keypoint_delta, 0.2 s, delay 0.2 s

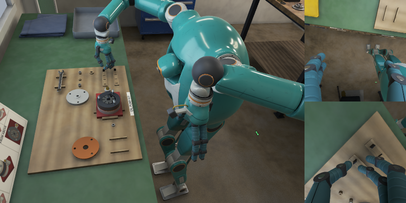R -202 767 1051, -1 100 0, 87 1 -50, 21, tips 0 -16 145, 12 31 146, -12 13 146. L 149 557 439, -1 100 -1, -28 0 96, 126, tips 0 75 145, 12 -74 147, -12 -74 147. Base. Camera 822, 5 69 72, 100 -7 0

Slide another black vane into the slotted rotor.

R500521500500500500500500501i500500500m500500500 L500500500
